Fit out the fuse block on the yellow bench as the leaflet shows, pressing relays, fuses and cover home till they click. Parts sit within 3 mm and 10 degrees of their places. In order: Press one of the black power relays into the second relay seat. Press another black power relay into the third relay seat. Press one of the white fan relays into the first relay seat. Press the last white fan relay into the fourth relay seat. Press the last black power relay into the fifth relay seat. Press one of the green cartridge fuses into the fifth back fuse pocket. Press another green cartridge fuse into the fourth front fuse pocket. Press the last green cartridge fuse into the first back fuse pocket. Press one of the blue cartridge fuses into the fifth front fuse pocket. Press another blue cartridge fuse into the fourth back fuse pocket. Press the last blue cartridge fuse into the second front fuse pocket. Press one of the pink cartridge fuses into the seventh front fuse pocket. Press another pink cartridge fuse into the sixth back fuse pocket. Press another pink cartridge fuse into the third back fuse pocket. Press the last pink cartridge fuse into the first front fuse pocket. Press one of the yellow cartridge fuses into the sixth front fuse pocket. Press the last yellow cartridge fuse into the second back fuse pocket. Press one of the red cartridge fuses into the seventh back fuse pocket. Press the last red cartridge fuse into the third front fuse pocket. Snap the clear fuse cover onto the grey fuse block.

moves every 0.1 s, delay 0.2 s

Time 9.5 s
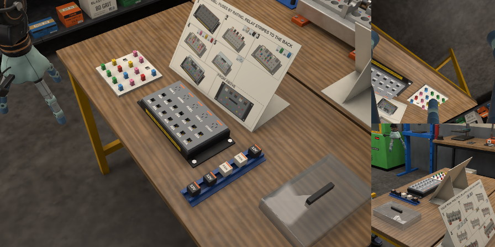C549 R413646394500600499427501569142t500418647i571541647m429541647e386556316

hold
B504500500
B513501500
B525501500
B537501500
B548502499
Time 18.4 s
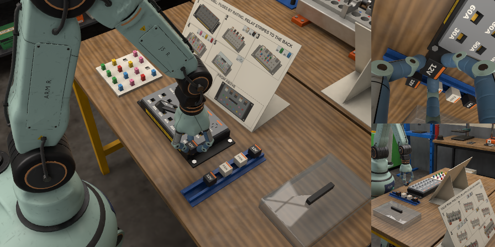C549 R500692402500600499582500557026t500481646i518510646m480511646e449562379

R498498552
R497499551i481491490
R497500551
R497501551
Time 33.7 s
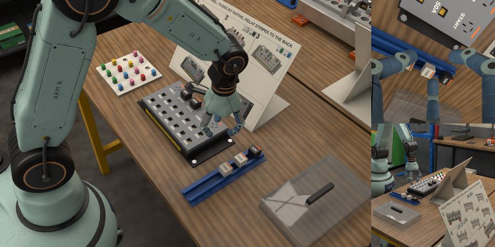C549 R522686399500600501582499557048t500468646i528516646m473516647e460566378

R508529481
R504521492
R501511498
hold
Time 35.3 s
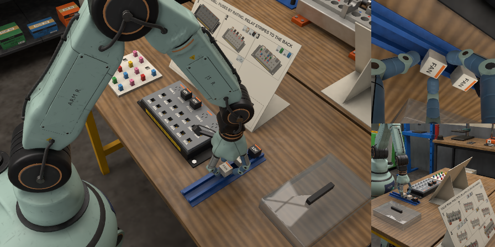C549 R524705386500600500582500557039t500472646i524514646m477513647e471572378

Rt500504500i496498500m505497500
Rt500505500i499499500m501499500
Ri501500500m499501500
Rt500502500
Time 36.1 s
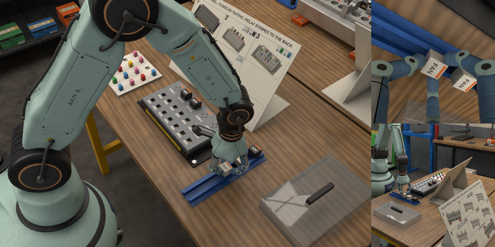C549 R524705386500600500582500557027t500481646i521511646m481510646e471572378

R500499500
R500495500m519491491
R500488500
R498478503
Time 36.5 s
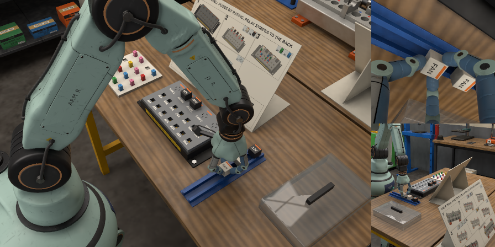C549 R524704386500600500582500557025t500481645i521510646m482509646e471572378

R496468509
R491464520
R486465531
R482471540
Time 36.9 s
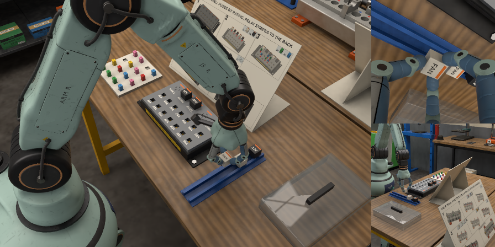C549 R522692391500600500582499557025t500481645i521510646m482509646e462566377

R480477544
R480483546500500501500
R479488548
R478492550
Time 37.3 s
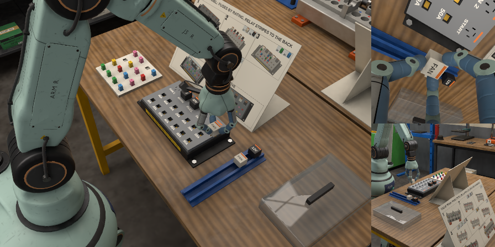C549 R514681409501600499582500557025t500481645i521510646m482509646e452563380

R478495550
R478498550
R478501550
R478506549
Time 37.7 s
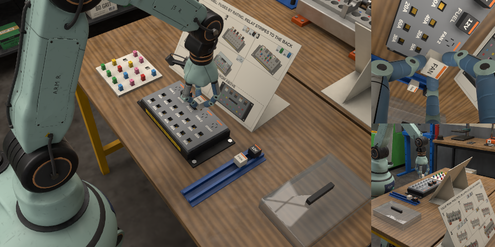C549 R505678431500600499583500557025t500481645i521510646m482509646e450564386

R479509549t500511495i480491490m519490490
R479514548
R481519545
R485525536
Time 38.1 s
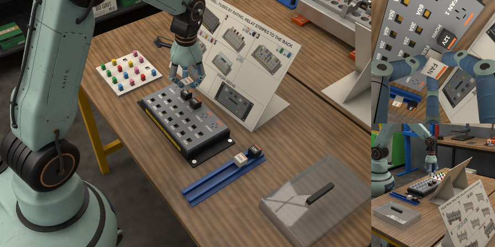C549 R496682452500600499582500557025t500481645i521510646m482509646e451569397

R489527526
R494522514
R498514505
R499507501
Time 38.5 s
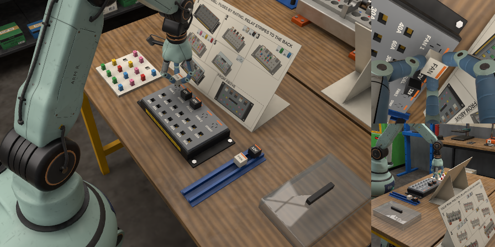C549 R491692464500600499582500557025t500481645i520510646m482509646e454575407

R500503500
hold
hold
R500500500501500500500
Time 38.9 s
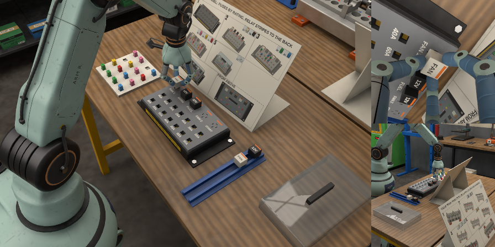C549 R491694464500600499582500557025t500481645i520510646m482509646e454576407

R500501500501499499500
R500502499501499497500
R500503499
R500504499
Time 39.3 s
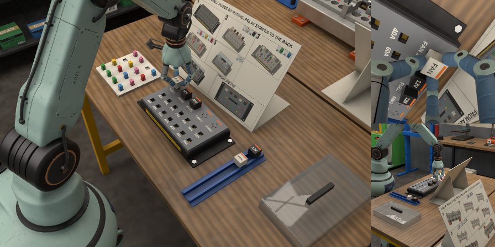C549 R491695464502600501582498557025t500481645i520510646m482509646e454575407

R500504500
R500504501
R500504500
R500505500
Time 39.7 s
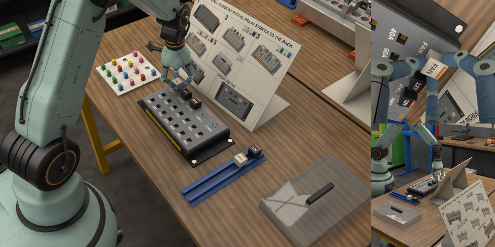C549 R491696464503600501582497557025t500481645i520510646m482509646e454576408

R500505500
R500506500
R500507500
R500507500
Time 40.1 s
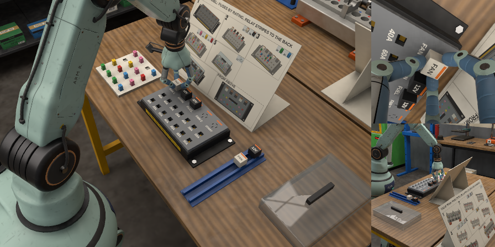C549 R491697464503600501582497557025t500482645i520510646m482509646e454576408

R500508500
R500508500
hold
R500500500
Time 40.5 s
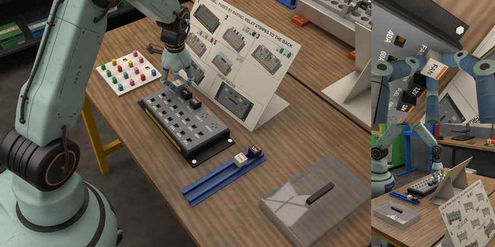C549 R491698464503600501582497557025t500482645i520510646m482509646e455577409

hold
Rm520490489
hold
hold
hold
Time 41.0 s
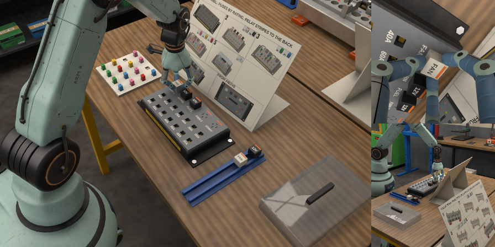C549 R491698464503600501582497557027t500480646i521511646m481509646e455577408

Rt500509496i483493492m517492491
Rt500504499i493497498m507496497
Rt500499500i501500500m499500500
Rt500497500i502501500m498501500
Rt500496500i504502500m496502500
Rt500493500i505504500m493505500
Ri504504500m492506500
Rt500495501i501502500m491506501
Rm491506502
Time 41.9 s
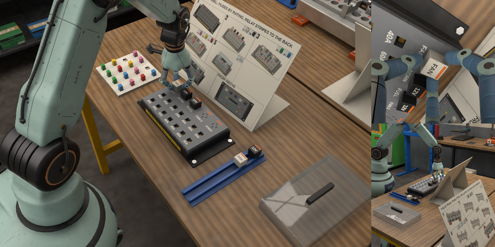C549 R490698465503600501582497557037t500474646i526514646m479511645e454577409

Ri499500500
Rm493503501
R500496499m496501501
R500490499t500497500i502501500m494501501
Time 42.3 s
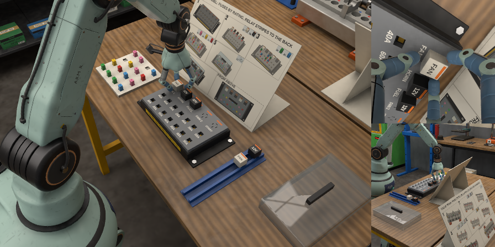C549 R491698464503600501582497557045t500471647i526514646m473518647e455577409

R503481495
R507473489m497499500
R514472479i501501500m501498499
R521474468m504498499
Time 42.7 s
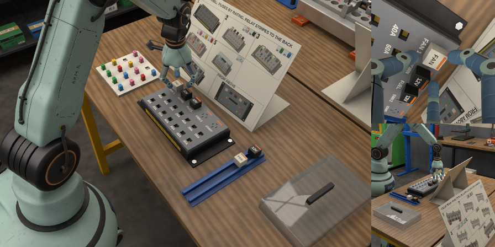C549 R492691462503600501582497557051t500469647i527515646m468518647e453573404

R526480461499500501500
R528486459m503499500
R529491458
R529494457
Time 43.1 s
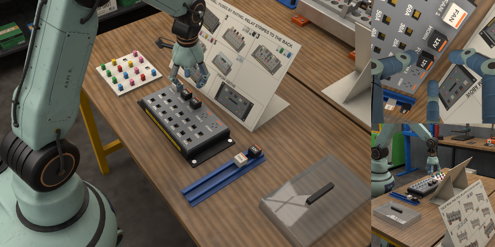C549 R503682446502600501582498557049t500468647i528516646m471516647e453568394

R529497457
R530500456
R530503457499501500500
R530506457
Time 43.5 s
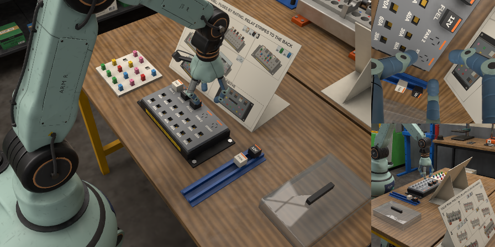C549 R515680427501600501582498557048t500468647i528516646m472516647e455566386

R529509458499500500500
R528513458
R527519460499500500500
R526524463
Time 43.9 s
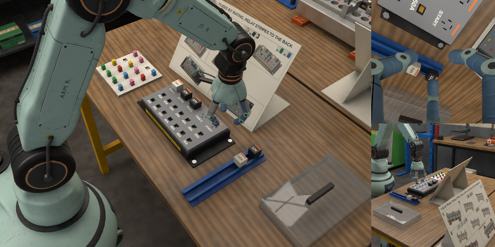C549 R527684408500600501582499557048t500468647i528516646m472516647e462568382

R521527471499500500500
R514528480
R507524489
R503516495
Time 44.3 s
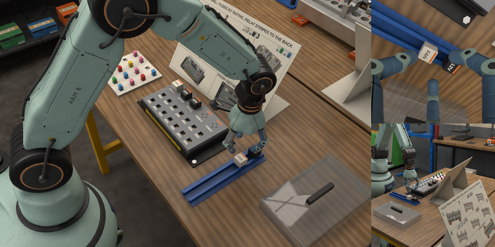C549 R536695395499600500582500557048t500468647i528516646m472516647e473574380

R500508499
hold
hold
R500500500
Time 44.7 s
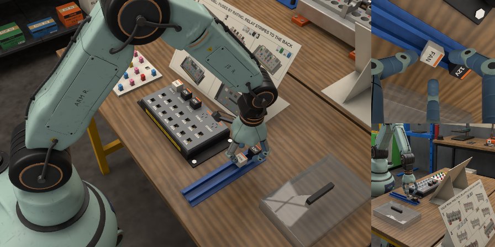C549 R537700394500600500582500557048t500468647i528516646m472516647e475576381

hold
R498501500
R496502500
R497504501
R498507501
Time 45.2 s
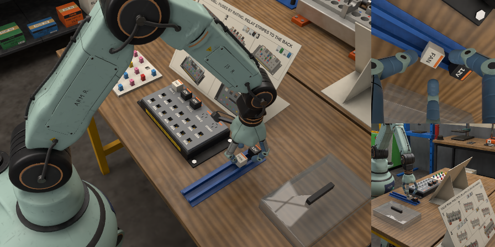C549 R536700394500600500582500557048t500468647i528516646m472516647e475576381

R499510500
R500510499t500503500i497499500m503498500
R500508500t500505500i496498500m504497500
R500505500t500505500m504497500
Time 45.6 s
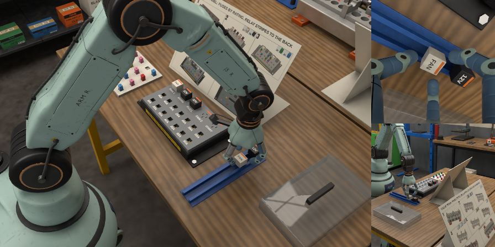C549 R535704394500600500582500557047t500469647i527516646m473516647e477577381

Rt500505500i496498500m504498500
Rt500505500i496498500m505498500
Rt500505500i496498500m505498500
Rt500505500i496497500m505497500
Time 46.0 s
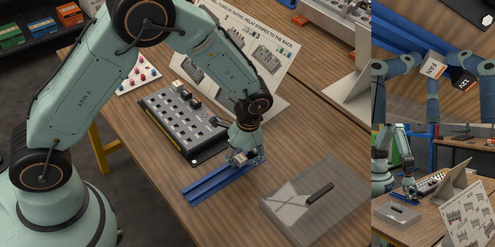C549 R535705394500600500582500557035t500476647i522513646m478513647e477578382

Rt500505500i501500500m501500500
Rt500501499i498499499m503498499
Rt500506497i490495496m510494495
Rt500511494i482490491m517490491
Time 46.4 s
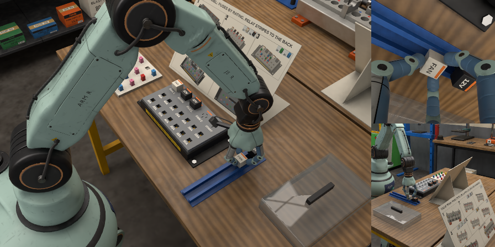C549 R535705394500600500582500557030t500480647i522513647m480512647e477578382

Rt500514494i480489490m520489490
Rt500513494m519491490
hold
R500493500
R499485502
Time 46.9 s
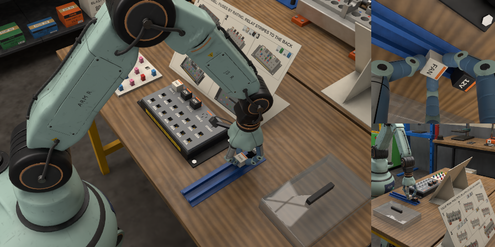C549 R535705394500600500582500557026t500481645i520511646m481510646e477578382

R493479512
R484476526
R477479537
R474486542
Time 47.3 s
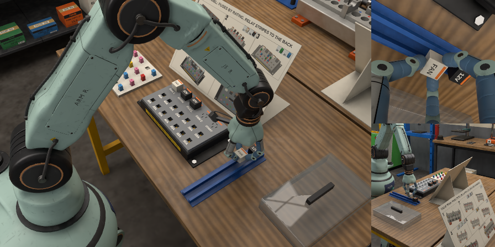C549 R534698397500600500582500557026t500481645i520511646m481510646e471573382

R473492544m519492490
R473495544
R473498543
R474501542501500501500
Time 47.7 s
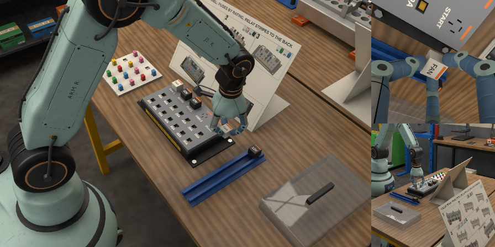C549 R523693416501600499582500557026t500481645i520511646m481510646e464571388

R480503532
R486505521
R493504511i481492490m520493490
hold
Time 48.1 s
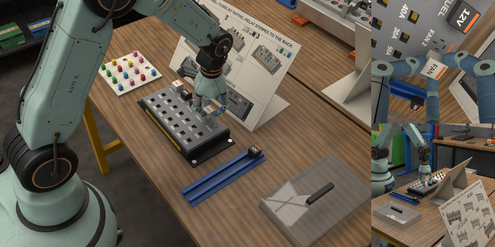C549 R513693432500600500582500557026t500481645i520511646m482510646e461571393

hold
hold
hold
R500502499501501499500
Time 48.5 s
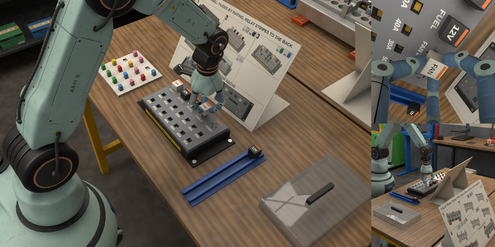C549 R512694434500600500582500557026t500482645i520511646m482511646e461572394

R500503499
R500503499
R500504500
R500504500
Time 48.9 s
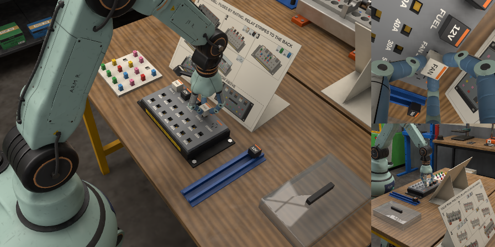C549 R512695433501600501583499556026t500482645i520511646m482511646e461572394

R500504500i480492490
R500504500
R500505500
R500505500
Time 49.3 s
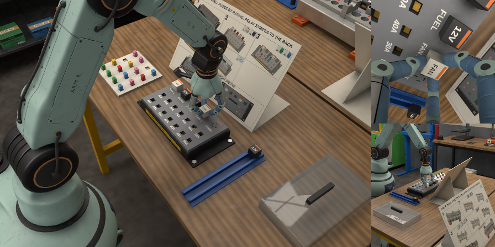C549 R512696433501600501583499556026t500482645i520512646m482511646e462572394

R500506500
R500507500
R500507500
R500508500500500500500t500510496i480492491
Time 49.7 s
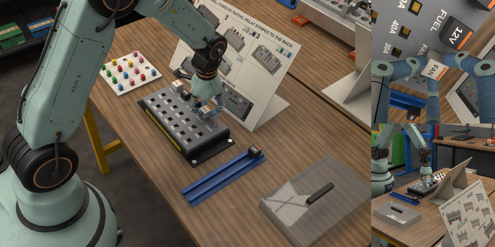C549 R512698433501600501583499556025t500483645i520512646m482511646e462573395

R500507500
R500500500
hold
Ri479492490
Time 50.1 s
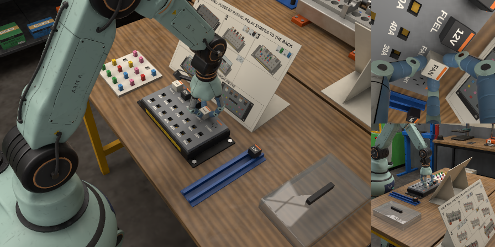C549 R512698433501600502583498556026t500482645i520512646m482511646e462573395

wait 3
Rt500509496i481493491m517493492
Rt500504498i492497497m508497497
Rt500499500i501500500m499500500
Rt500497500i502501500m498501500
Rt500495500i504502500m496502500
Rt500492500i506503500m495503500
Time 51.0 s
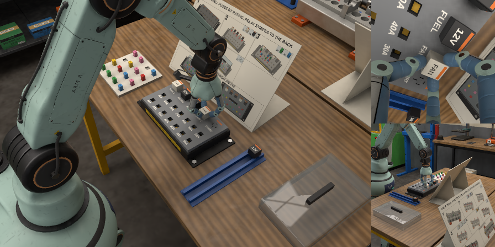C549 R512698433501600501583498556029t500480645i521512646m480511646e462573395

Rt500492501i507504501
Rt500495501i508504501
Ri508504502
Ri508503502
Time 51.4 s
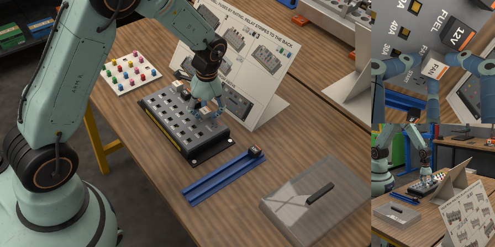C549 R512698433501600501583498556041t500472646i524515645m475514646e462573395

hold
R500494500
R501486499t500496500i505501500m497502500
R508476492
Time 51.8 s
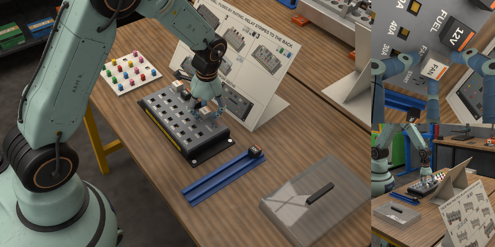C549 R512698433501600501583499556046t500472646i530518647m475514646e462573395

R517470484i500499499
R527474475i495498499
R533484469
R536493466499500500500i496498500
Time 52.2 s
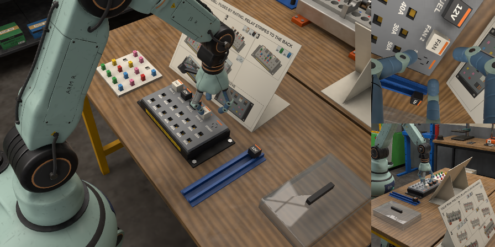C549 R518687427501600502583498556051t500468646i532518647m472516646e460569389

R537499467
R537507467499500500500
R535513468499500500500
R531522471499500500500
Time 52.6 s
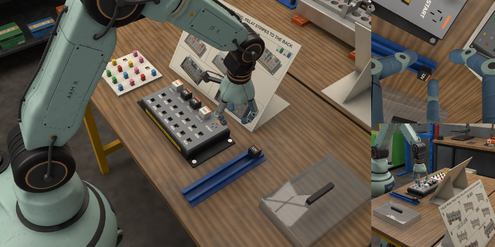C549 R534686412500600501583499556049t500468646i528516647m472516646e468572385

R525530476
R516529485
R507521494
R502511499
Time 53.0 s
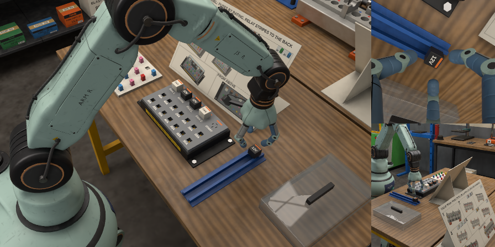C549 R545697402499600501583500556049t500468646i528516647m472516646e479580383

R500504500
hold
hold
R502501501
R505502501
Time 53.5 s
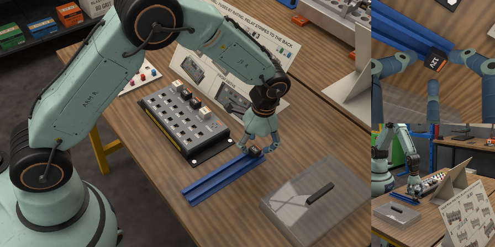C549 R545700401500600500583500556049t500468646i528516647m472516646e480581384

R504505501
R501508501
R500509500
R500509500t500504500i496498500m504498500
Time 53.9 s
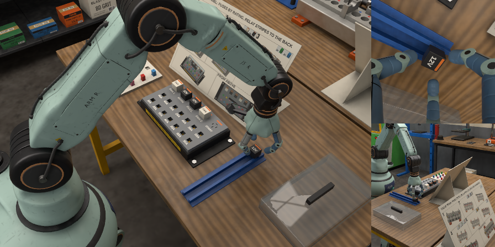C549 R547702402500600500583500556049t500468646i528516647m472516646e482583384

R500507500
R500505500t500504500i496498500m504498500
Rt500504500i496497500m504498500
Rt500504500i496497500m504498500
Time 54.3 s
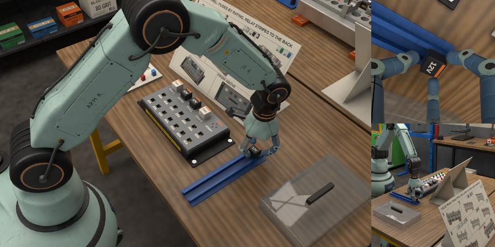C549 R547705402500600500583500556041t500472646i524514647m476514646e483584385

Rt500504500i496497500m504498500
Rt500504500i496498500m504497500
Rt500504500i499500500m499500500
Rt500504501m499500500
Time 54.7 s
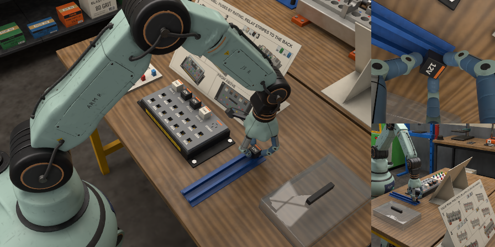C549 R547705402500600500583500556032t500476646i521511647m479512647e483584385

Rt500499500i498499499m502499499
Rt500504498i490495496m510494496
Rt500510495i484491492m517491493
Rt500514493i480489489m520489490
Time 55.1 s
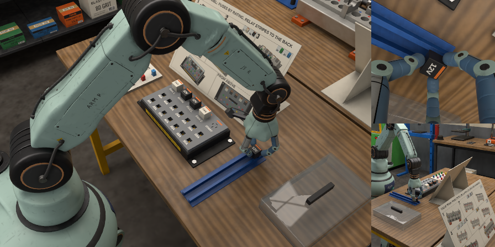C549 R547705402500600500583500556030t500478646i520511647m479511646e483584385

R500498500i481490490
R500491500
R497483502t500512495
R486477510
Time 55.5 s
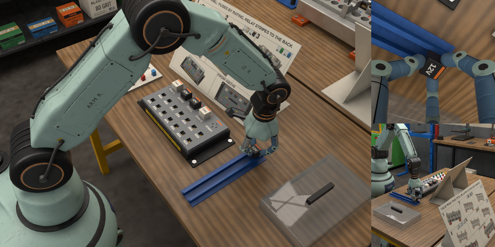C549 R547704402500600500583500556026t500480645i519510646m480510646e483583385

R473474520499499501500
R464479527
R459488531
R459495531
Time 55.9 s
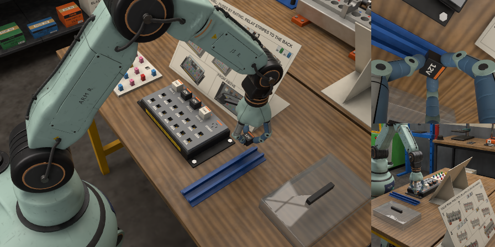C549 R537694409500600499582500557026t500480645i519509646m480510646e473576386

R461499530
R471503522
R481505514
R492504506
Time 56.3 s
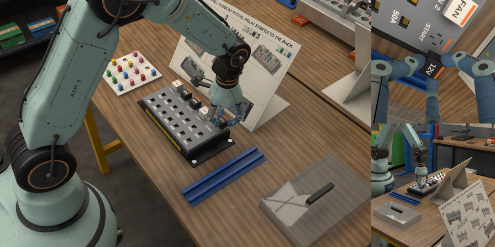C549 R521693422500600499582500557026t500480645i519509646m480510646e464572390

R498501501
Ri481492490m519491490
hold
hold
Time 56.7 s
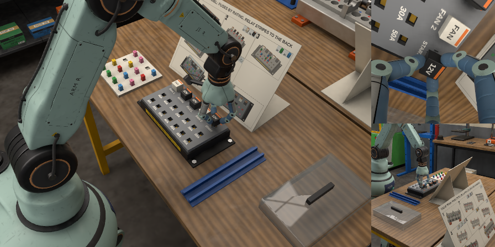C549 R519694423500600499582501557026t500480645i519510646m480510646e464572390

R500501501
R500503501500500499500
R500504501
R500504500
R500504500
